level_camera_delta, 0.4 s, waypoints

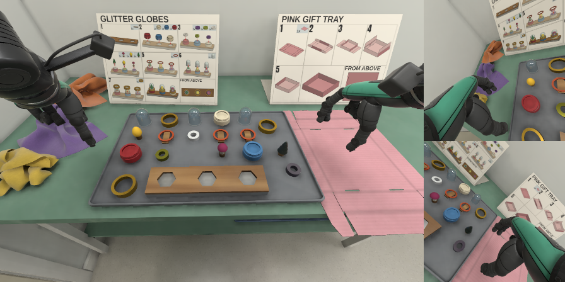R 269 264 275, 1 100 0, -19 0 98, 73, tips 15 3 124, 24 91 126, 7 91 125, -10 40 66, -21 39 60. L -271 259 273, 0 100 0, 65 1 -76, 73, tips 15 -3 124, 24 -91 126, 6 -91 125, -10 -40 66, -21 -39 59. Base. Head 0 35. Camera 417, 0 74 68, 100 0 0

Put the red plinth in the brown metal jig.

R500500500500500500499t500500500i500500500m500500500r500500499l500500499 L542595539499508500499t500500500i500500500m500500500r500500499l500500500 B500500500
